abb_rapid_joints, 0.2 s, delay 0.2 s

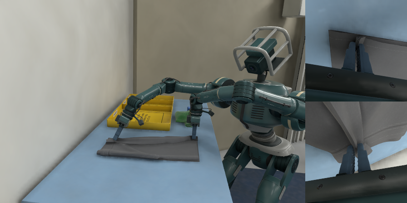R joints 97 49 -108 68 -95 51 -115, 664 -389 36, 53 -4 -85, 57 76 32, 8. L joints 111 -23 -106 83 111 -72 54, 294 -186 30, 5 3 -100, 72 69 5, 5. Torso joints 265. Base. Camera 1213 666 555, -58 -77 -26, -81 59 2
T_ROB_R: MoveAbsJ [97.2,49.2,-108.1,68.2,-95.3,51.0,-115.1], vmax, fine, tool0;
T_ROB_R: g_MoveTo 7.8;
T_ROB_L: MoveAbsJ [110.7,-22.9,-105.7,83.2,110.8,-72.0,53.9], vmax, fine, tool0;
T_ROB_L: g_MoveTo 5.4;
Set_torso [265.1];
Set_base [0.0,0.0,0.0];

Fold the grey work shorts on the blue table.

T_ROB_R: MoveAbsJ [97.0,49.4,-108.0,68.3,-95.2,50.7,-115.3], vmax, fine, tool0;
T_ROB_R: g_MoveTo 5.5;
T_ROB_L: MoveAbsJ [109.3,-22.9,-105.2,83.0,109.4,-72.8,54.5], vmax, fine, tool0;
T_ROB_L: g_MoveTo 4.1;
Set_base [0.2,0.1,0.0];
